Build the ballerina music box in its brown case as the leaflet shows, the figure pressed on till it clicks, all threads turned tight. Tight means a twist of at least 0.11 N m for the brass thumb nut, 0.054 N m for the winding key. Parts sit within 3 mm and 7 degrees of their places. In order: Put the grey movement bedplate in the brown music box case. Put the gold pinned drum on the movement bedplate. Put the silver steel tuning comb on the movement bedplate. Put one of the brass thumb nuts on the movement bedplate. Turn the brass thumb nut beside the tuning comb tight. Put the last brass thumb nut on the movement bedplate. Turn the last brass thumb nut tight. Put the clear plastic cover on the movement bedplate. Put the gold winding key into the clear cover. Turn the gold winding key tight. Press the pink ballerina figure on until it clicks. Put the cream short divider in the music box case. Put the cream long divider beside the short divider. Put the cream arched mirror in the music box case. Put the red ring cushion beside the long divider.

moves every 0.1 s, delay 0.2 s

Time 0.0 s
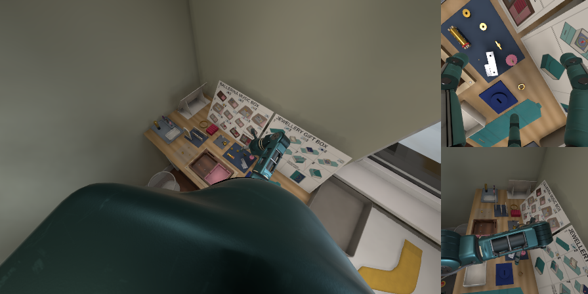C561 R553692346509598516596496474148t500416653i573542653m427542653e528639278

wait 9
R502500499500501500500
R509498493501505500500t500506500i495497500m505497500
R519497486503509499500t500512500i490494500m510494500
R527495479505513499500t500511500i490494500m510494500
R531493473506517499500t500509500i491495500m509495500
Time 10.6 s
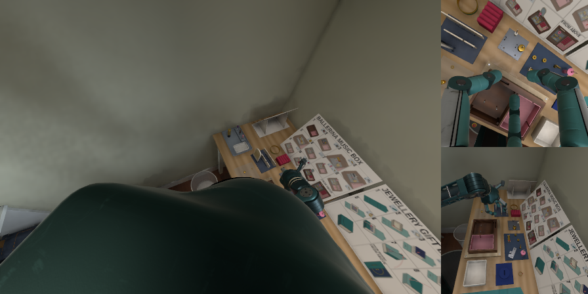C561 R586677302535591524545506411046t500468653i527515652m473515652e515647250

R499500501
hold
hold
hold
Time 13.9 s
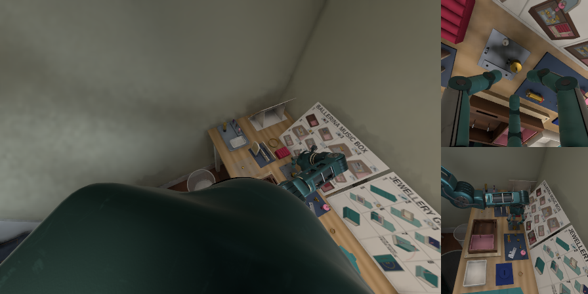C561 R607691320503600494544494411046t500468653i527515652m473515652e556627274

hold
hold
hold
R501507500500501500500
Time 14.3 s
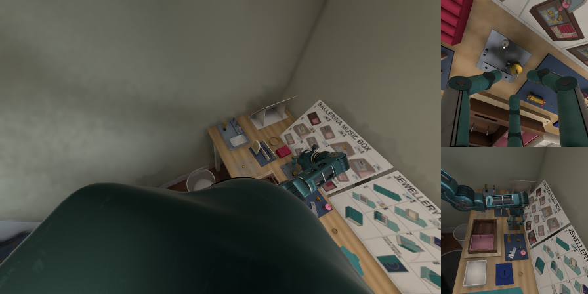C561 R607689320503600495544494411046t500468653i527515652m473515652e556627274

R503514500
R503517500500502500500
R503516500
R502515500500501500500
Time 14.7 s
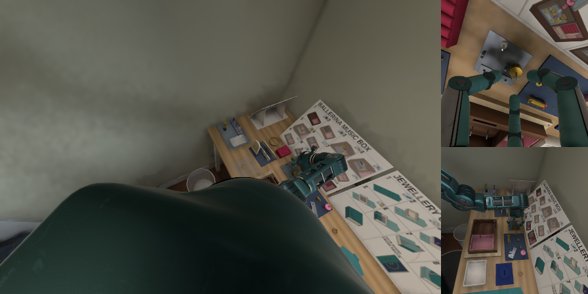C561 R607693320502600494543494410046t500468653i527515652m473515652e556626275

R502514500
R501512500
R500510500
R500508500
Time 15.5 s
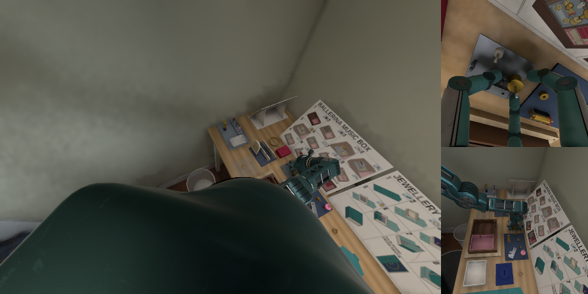C561 R608702320502600494542494409046t500469652i527515652m473515652e560623276

Rt500505500i496498500m504498500
hold
Rt500505500
Rt500499500i496498500m504498500
R500501499t500499500i496498500m504498500
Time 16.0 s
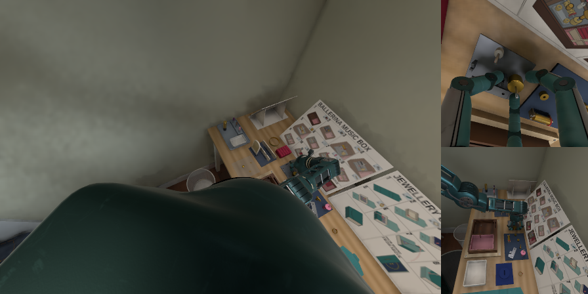C561 R608702320502600495542494409039t500472653i524514652m476514652e560623276

hold
Ri496498500m504498500
Ri496498500m504498500
Ri496498500m504498500
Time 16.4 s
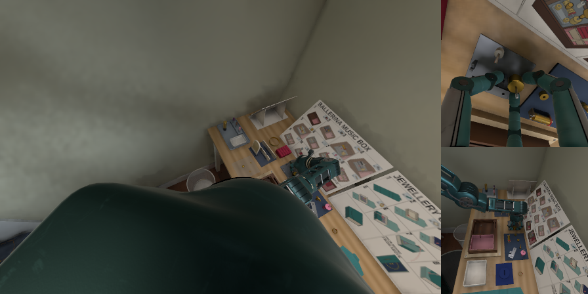C561 R608702320502600495542494409033t500472652i520512652m480512652e560623276

Ri501500500m504498500
Rm501499500
Rt500508497i490494495m509495495
Rt500517494i479488489m519489489
Rt500522490i473484483m525485483
Rt500515494i481489489m518490489
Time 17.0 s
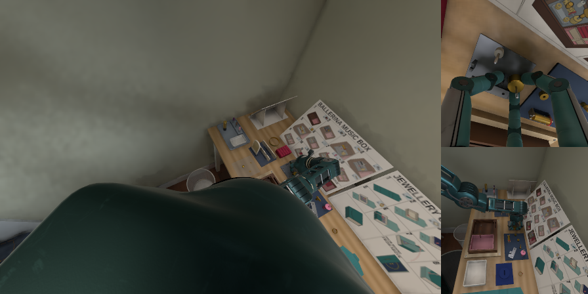C561 R608702320502600495542494409028t500473652i518510652m484509652e560623276

Ri482489490m517490490
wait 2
R500489500502500497500
R499478500505500493500
R496474497510500488500
R493476495513500485500t500516493i479488488m519489488
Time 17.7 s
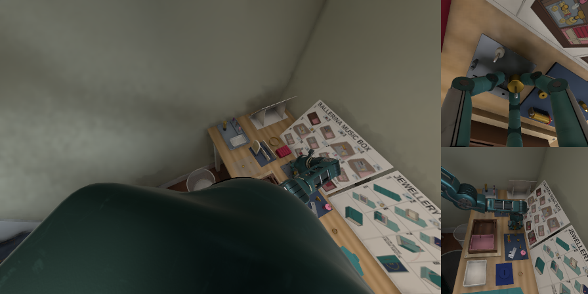C561 R608700319505600497542495409026t500474652i517510652m485509652e558625275

R489479492515499483500t500518492i477486486m522487486
R488480491516499481500t500520491i475485484m524486484
R484481488516499481500
R481481486516500481500
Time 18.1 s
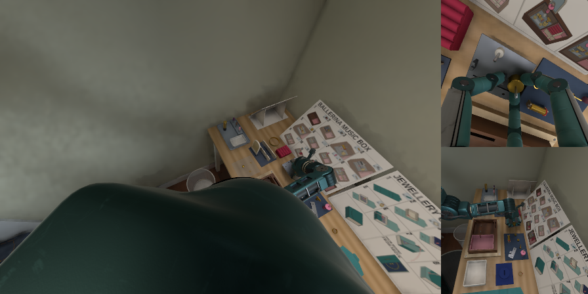C561 R606690318527595515542503409026t500474652i517510652m485509651e541638265

R473483480513500485500
R465485474509500490500
R460489470504500495500
R459494469500500499500
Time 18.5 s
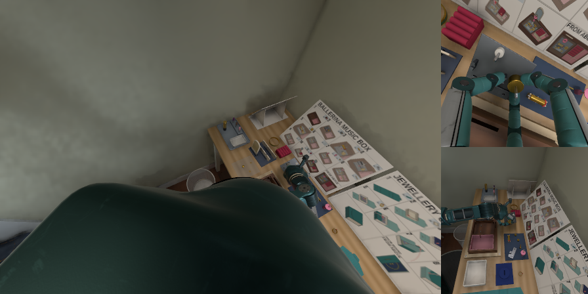C561 R597683311548581533544511411026t500474652i517510652m485509651e519646252

R462500473495500506500
R467504476489500514500
R474506481486500518500
R480508484484500520500
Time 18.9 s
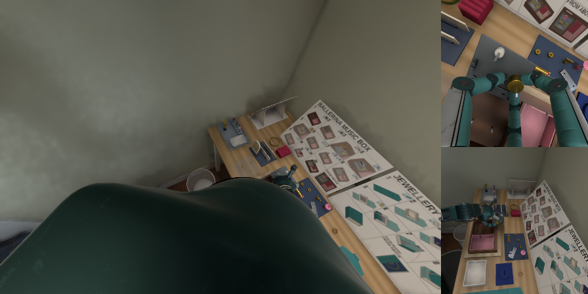C561 R580681299546583532544510411026t500474652i517510652m485509651e501647245

R484509487484501521500
R486510488484501521500
R487512490485501519500
R489514492487500516500
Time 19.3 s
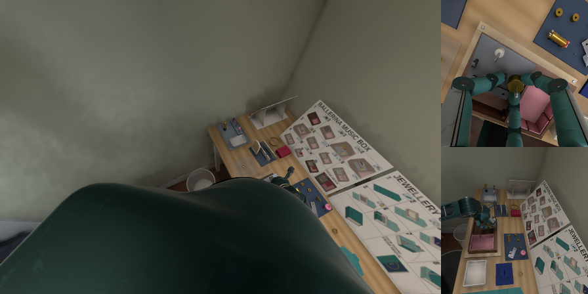C561 R571685292521597512542502409026t500474652i517510652m485509651e505647246

R493510495492500510500
hold
hold
hold
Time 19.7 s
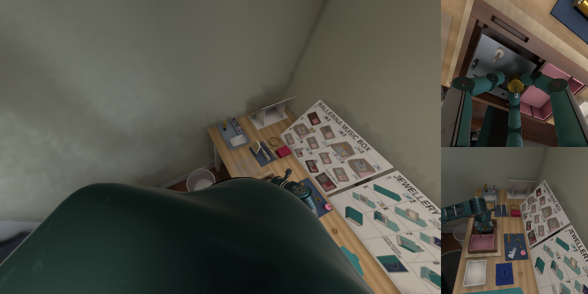C561 R566689288502600497542496409026t500474652i517510652m485509651e513647249

R500500500501500501500
R500503500502500501500
R501505500503500501500
R501505500503499501500
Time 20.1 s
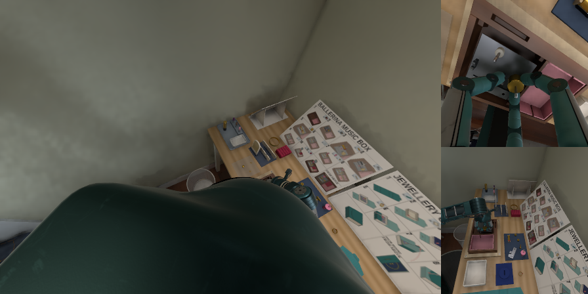C561 R566690289501600497542497409026t500474652i517510652m485509651e514647250

R500505500
R500505500
R500505500
R500505500
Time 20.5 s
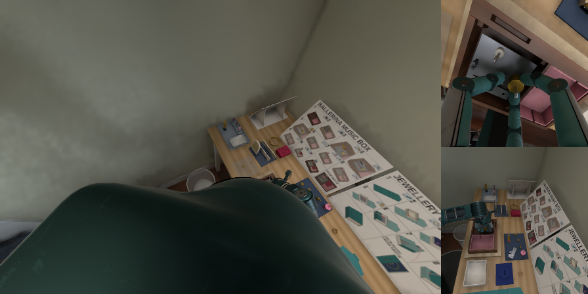C561 R566692289500600500543500410026t500474652i517510652m485509651e513647249

R500506500
R500506499
R500505500
R499505500t500520491i475485484m523486485
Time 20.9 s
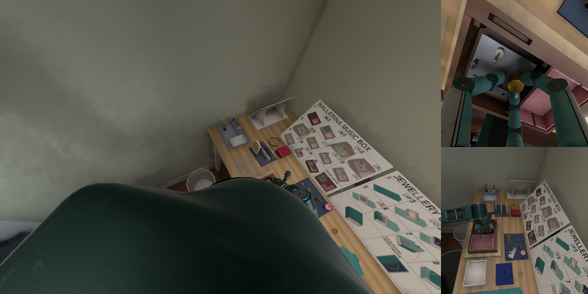C561 R567695289500600500543500410026t500474652i517510652m485509651e513647249

R499505500
R500505500
R500505500
R500505500
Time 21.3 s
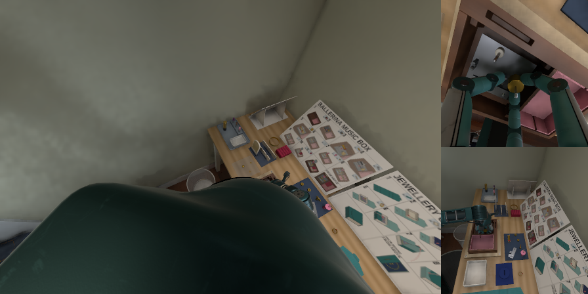C561 R566697289500600500543500410026t500474652i517510652m485509651e512647249

R500505500i475484484m523485485
R500505500i475484484m523485485
R500504500i475484484m523485485
Ri475484484m523485485
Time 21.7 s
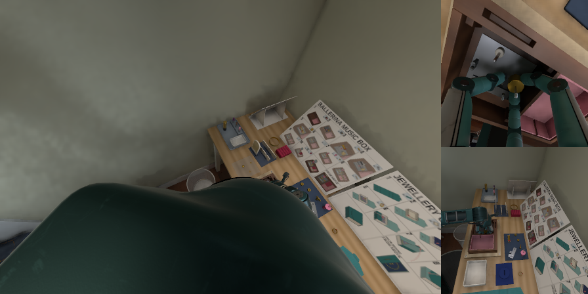C561 R566700289500600500543500410026t500474652i517510652m485509651e512647249

R500499500i475484484m523485485
Ri475484484m523485485
Ri475484484m523485485
Ri475484484m523485485
Ri475484484m523485485
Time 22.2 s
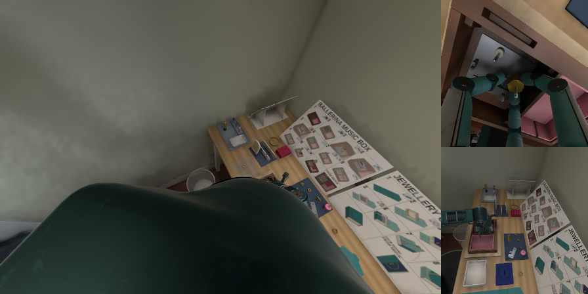C561 R566700289500600500543500410025t500474652i517510652m485509651e512647249

Ri475484484m523485485
Rt500508497i486491492m512492493
R500500499t500492500i507504500m494504500
Rt500489500i506503499m494503499
Rt500489499
Rt500497500i506503500m494503500
Rt500504500m495503501
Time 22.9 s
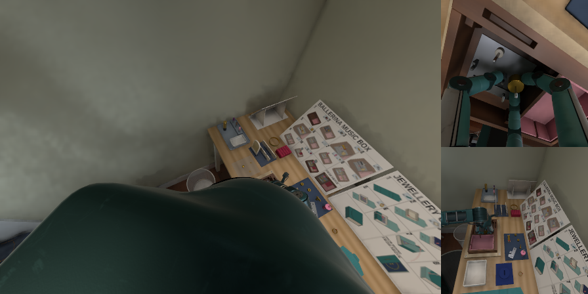C561 R567700289500600500543500410034t500468652i520511651m482510651e512647249

R501500499t500507501i503502503m497502503
hold
hold
hold
